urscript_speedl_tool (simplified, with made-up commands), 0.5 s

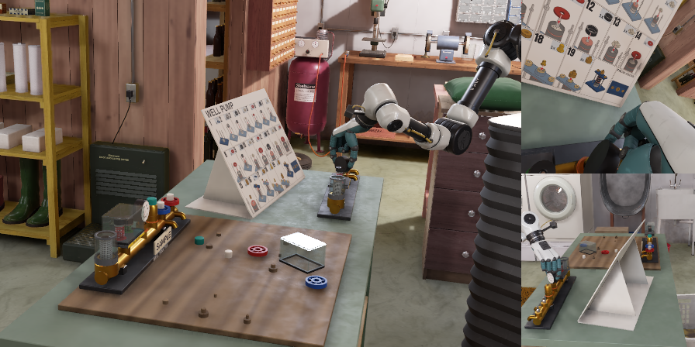R 259 494 1853, 1 100 0, -66 1 75, 27, tips 15 18 124, 16 75 125, 6 44 72, -10 40 64, -21 40 58. Base. Camera 1482, 1 28 96, 100 -4 0

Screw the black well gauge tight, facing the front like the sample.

speedl(in_tool([0.001, -0.001, 0.003, 0.00, -0.03, -1.97]), a=5)
rq_move(224)
set_thumb([0.000, 0.013, -0.006])
set_index([0.000, -0.011, -0.005])
set_middle([0.000, 0.000, -0.009])
set_ring([0.000, 0.001, -0.009])
set_little([0.000, 0.001, -0.005])
set_base([0.000, 0.000, 0.000])
